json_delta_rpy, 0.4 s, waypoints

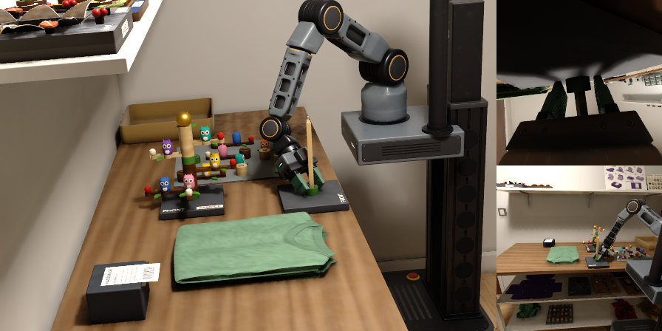R 338 370 864, -42 59 -68, -82 -58 0, 46. Base. Camera 524 2159 1594, -1 -94 -34, -100 4 -8

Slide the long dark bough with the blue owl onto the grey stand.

{"arm": {"position": {"x": 61.1, "y": -116.3, "z": 24.8}, "rotation": {"roll": 0.5, "pitch": -0.2, "yaw": -11.8}}}
